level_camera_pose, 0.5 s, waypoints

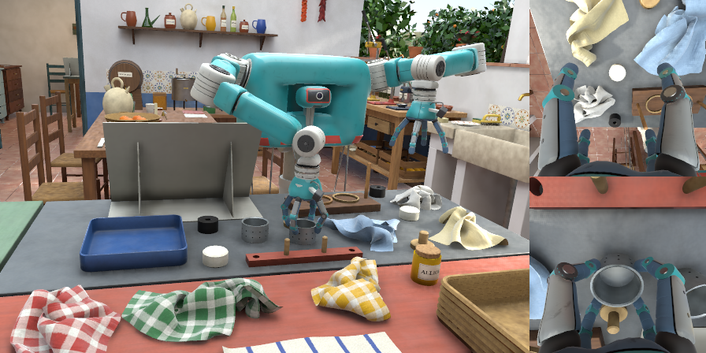R 113 412 1062, -1 100 0, -86 -1 52, 64, tips 0 -40 123, 38 0 123, 0 38 123, -39 0 123. L 441 234 1250, 1 100 0, -51 1 -86, 126, tips 0 73 123, 73 0 123, 0 -73 123, -73 0 123. Base. Camera 452, 1 26 96, 100 -4 0
R528603516499600500414499552064t500500500i500500500m500500500r500500500 L610558562501600500449501414126t500500500i500500500m500500500r500500500 B500500500

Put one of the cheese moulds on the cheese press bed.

R528603516499600500414499552047t500514497i482500495m500482495r519500495
